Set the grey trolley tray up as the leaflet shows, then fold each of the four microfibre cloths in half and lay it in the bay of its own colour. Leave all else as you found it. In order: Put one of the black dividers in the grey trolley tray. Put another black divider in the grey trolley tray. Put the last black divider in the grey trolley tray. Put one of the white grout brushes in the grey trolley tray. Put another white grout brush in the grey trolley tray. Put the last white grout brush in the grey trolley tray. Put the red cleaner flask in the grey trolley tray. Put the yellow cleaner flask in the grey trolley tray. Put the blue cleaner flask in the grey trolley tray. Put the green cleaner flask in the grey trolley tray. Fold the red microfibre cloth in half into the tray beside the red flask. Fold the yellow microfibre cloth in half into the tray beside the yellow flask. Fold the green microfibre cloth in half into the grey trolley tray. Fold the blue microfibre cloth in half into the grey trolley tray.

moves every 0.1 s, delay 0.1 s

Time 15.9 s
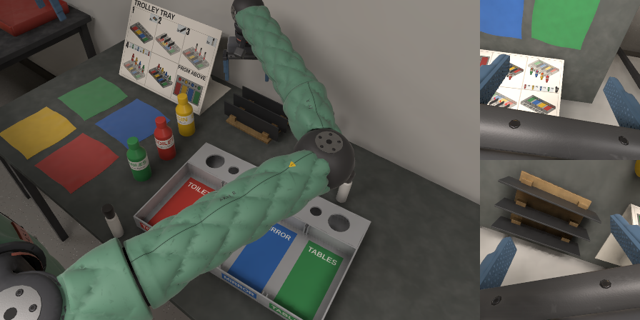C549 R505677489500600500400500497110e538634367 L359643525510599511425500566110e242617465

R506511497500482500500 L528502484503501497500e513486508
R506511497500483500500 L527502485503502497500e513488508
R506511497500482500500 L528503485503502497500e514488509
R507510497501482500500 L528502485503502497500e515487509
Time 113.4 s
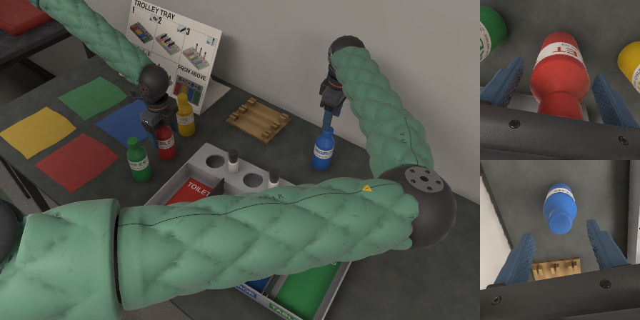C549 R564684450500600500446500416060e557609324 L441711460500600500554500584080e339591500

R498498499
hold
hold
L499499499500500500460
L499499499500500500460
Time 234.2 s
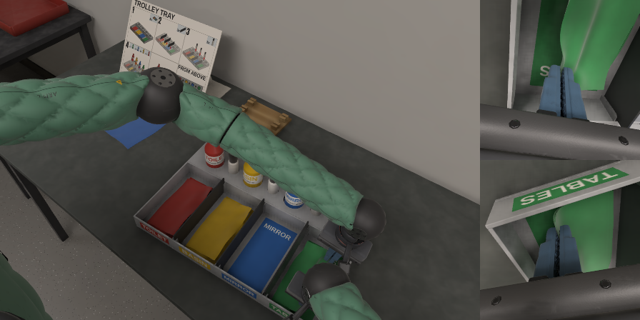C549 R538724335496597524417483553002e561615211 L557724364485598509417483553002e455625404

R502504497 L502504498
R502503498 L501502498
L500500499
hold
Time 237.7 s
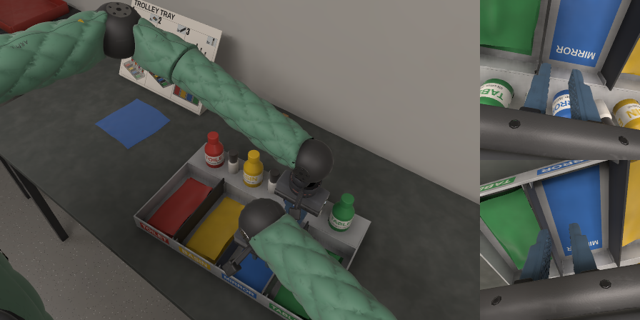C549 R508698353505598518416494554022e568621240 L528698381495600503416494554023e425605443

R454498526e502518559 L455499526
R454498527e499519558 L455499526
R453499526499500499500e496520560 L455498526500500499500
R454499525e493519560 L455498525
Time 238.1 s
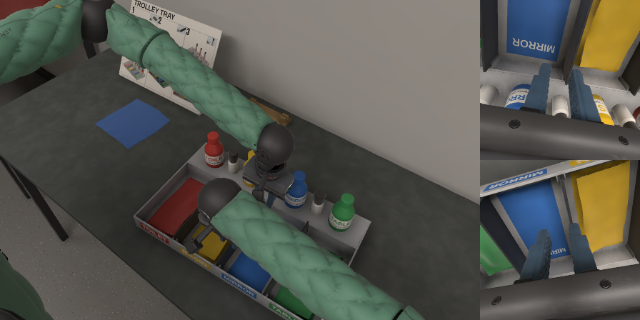C549 R489698364505598518416495554022e568629265 L510698392495600503416495554023e407603455

R455498525e489518559 L455498525
R455498525e487517557 L455498525499500500500
R455498525500501499500 L456498525
R455499525 L456498525
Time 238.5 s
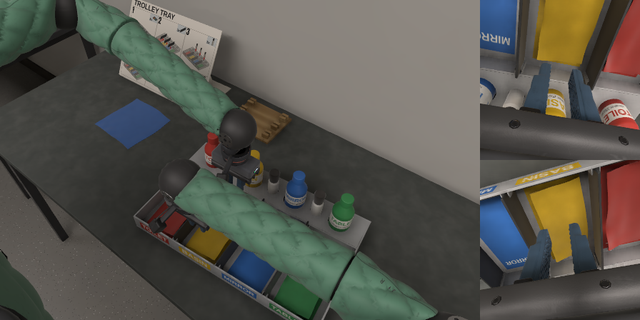C549 R471697375507598517416496555022e563636290 L491698403497600502416496554023e387601463

R454499526499500499500e477516558 L456498526499501500500e454497515
R455498526e476512555 L457498525499501499500e454496514
R455498525e474511553 L456498525e453497510
R455499525500500499500e471512551 L455499525e452499510
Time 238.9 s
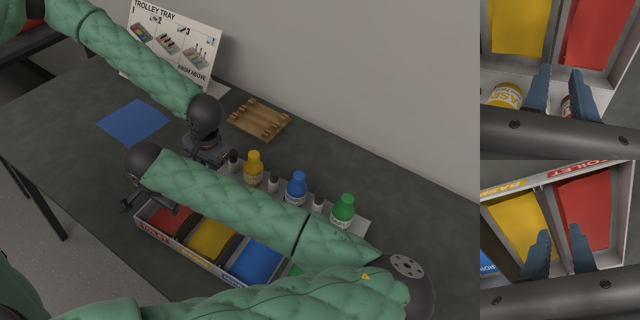C549 R452697387508598516417498555022e552642314 L473697414498600501417498555023e367599469

R455498526e467512551 L456498525500500500500e450499507
R456498526500500499500e467510547 L457498525499500499500e451499505
R458499527e467508544 L458499526e451498503
R460499531500501499500e465506543 L459498530e451498501
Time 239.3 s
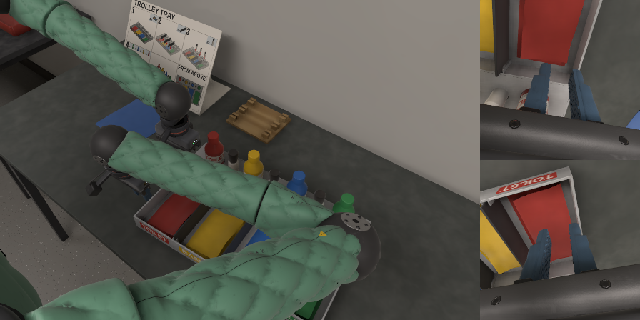C549 R433697398509598515417500555022e538646336 L455697425499600500417499555023e344597472

R464499534e465505539 L463499532500501500500e454499499
R468499538500501500500e467503535 L468499536e458499498
R473500540500502500500e469502531 L472500538500502500500e464499497
R477500543e469501529 L477501543500502500500e469499496
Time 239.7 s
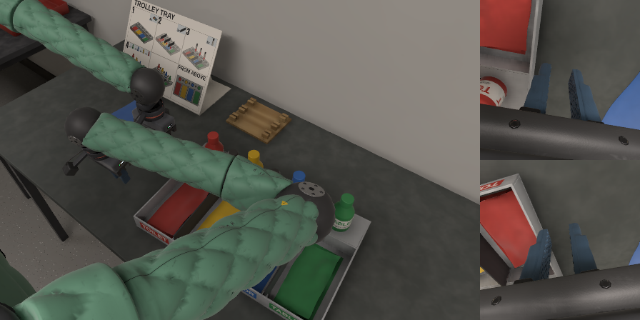C549 R418697413511598514418501557022e523647352 L440697440500600499417500556023e325596471

R481501545501502500500e470499527 L481501545500502500500e476500496
R484501547501503501500e470498526 L484501547501503500500e481501497
R485501548501503501500e469498525 L485501548501503500500e485501497
R485501548501503500500e468497525 L486501548500502500500
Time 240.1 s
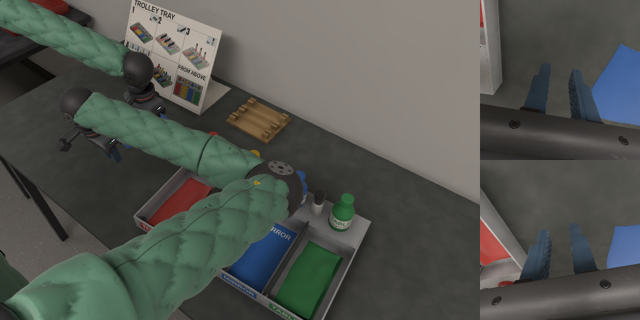C549 R410699433511599513420501560022e511647362 L431699460500600499420500560023e314595469

R485500547501502500500e466496525 L486500547500502500500
R485500548501502500500e465496524 L486500547501503500500
R485500548501502500500e463496523 L487500546501503500500
R485500547501502500500e460495523 L487501546501502500500
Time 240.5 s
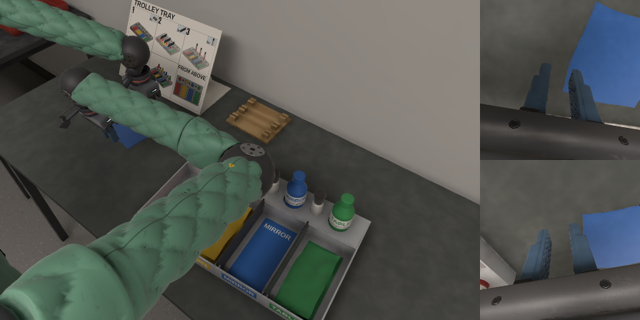C549 R403700454511599513422501563022e496644372 L425700480500600499422501563023e309595468

R486500546501503500500e459494522 L487502546501502501500
R487502542e461495519 L488503541501502501500
R489505537501502500500e462496517 L489505536500502500500
R491509531 L490509530
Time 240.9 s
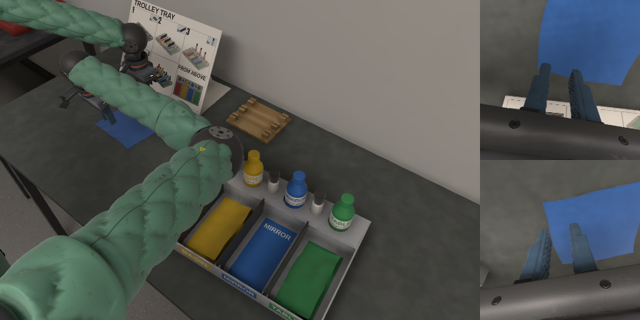C549 R397701473512599512424501565022e481642380 L420702499499600499424500565023e308596468

R492513527 L491513527
R494514520 L494514519
R496511514 L495511513
R499505507 L498505506
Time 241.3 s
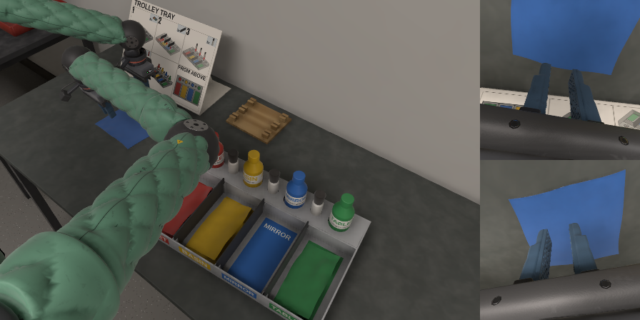C549 R394707484512599512425501566022e472643383 L417708510500600499424501565023e309599468

L499500501
hold
hold
hold
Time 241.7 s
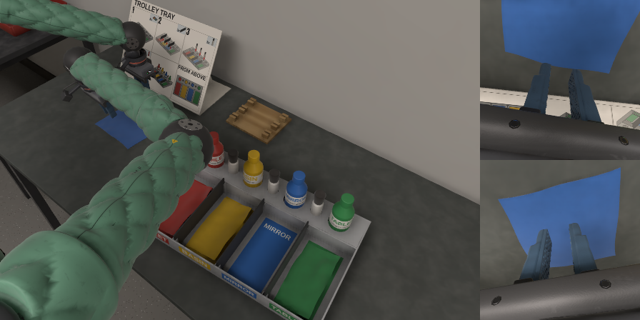C549 R393708485512598513425501566022e471643383 L416709511500600499424500565023e309599468

hold
L501499499
R502498498
L502498498
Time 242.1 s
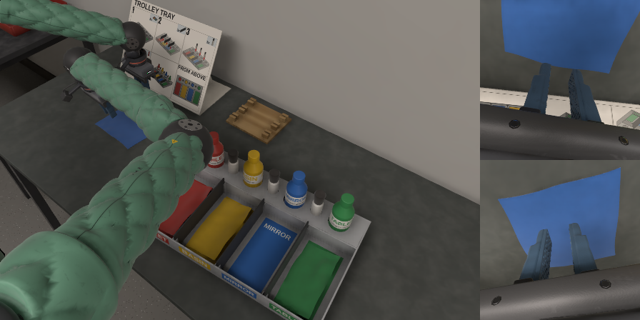C549 R394708485512598513425501566022e471643383 L416709511500600499424500565023e310599468

hold
hold
hold
R499504499501500500522 L499503499500500500523
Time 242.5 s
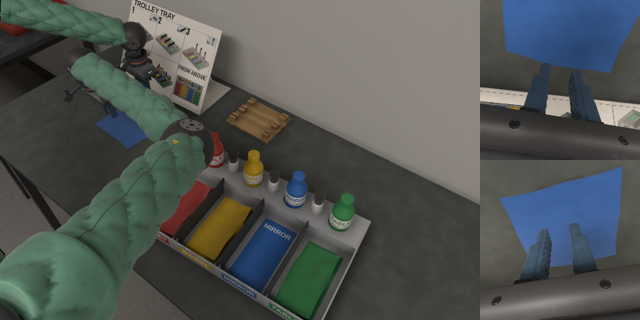C549 R394708485512598513425501566022e471643383 L417709511500600499424500565023e310599468

R500509499 L499509499
R500515499 L499515499
R499518499 L499518500e513511502
R499521499500499500500 L499520500e514511502
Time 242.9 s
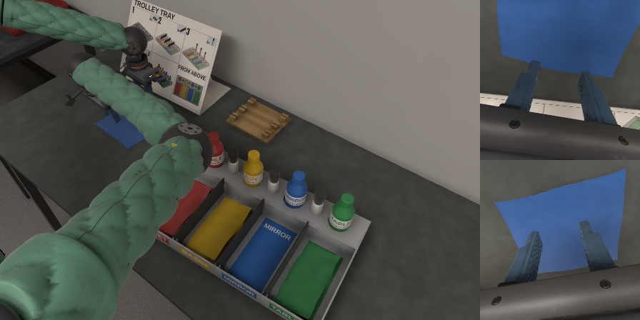C549 R394715485512598513425500566044e470646382 L416715511500600499424501565046e311602468

R500521499 L499520499
R500520499 L499520498
R499520499 L499519500501499500500
R499516499e485506501 L499517500
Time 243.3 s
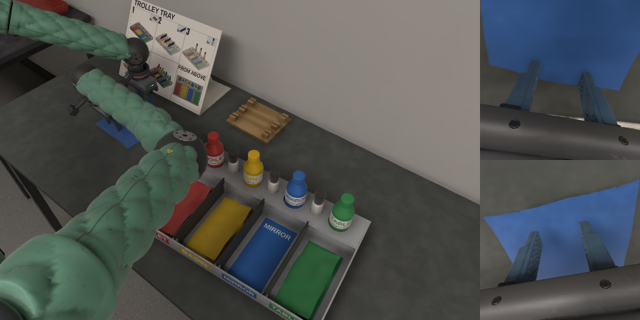C549 R393724486512598513424500565044e467650381 L416725512500600499424500565046e314606468

R499513498 L500513499
R500508499 L500508499
R500505498 L500504498
R500501498 L500501498
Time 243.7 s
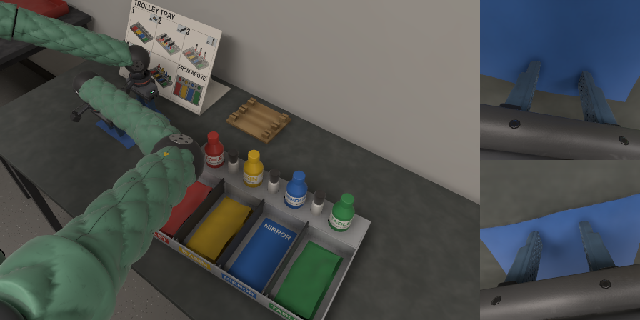C549 R393729486512598514424500565044e465651381 L416729512500600500424500565046e315609468

R500500498 L500500498
hold
L500499499500500500497
L500499499500500500496
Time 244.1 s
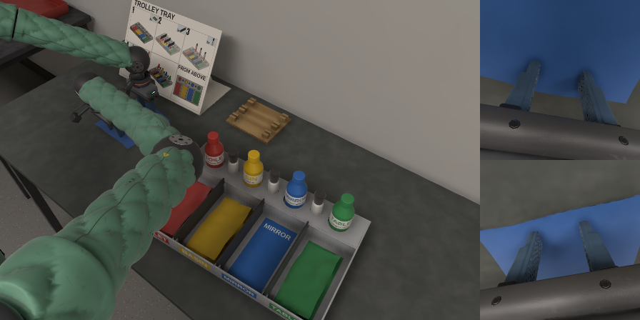C549 R393729486512598514424500565044e465652381 L416730512500600500424500565046e315609468

L500499499500500500490
L500499498500500500503
hold
hold
